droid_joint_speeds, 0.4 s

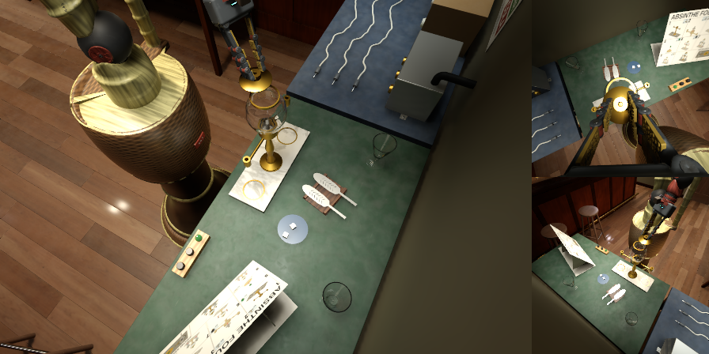R joints -27 -14 5 139 -35 39 -100, 405 78 1291, 39 -21 -90, -47 -88 0, 29. Torso joints 402. Base. Camera 701 -433 1862, -23 39 -89, 91 40 -6

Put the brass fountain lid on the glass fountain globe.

[0.17, 0.10, 0.02, -0.07, 0.00, -0.11, -0.14, 1.00, 0.000, 0.000, 0.000, 0.000]
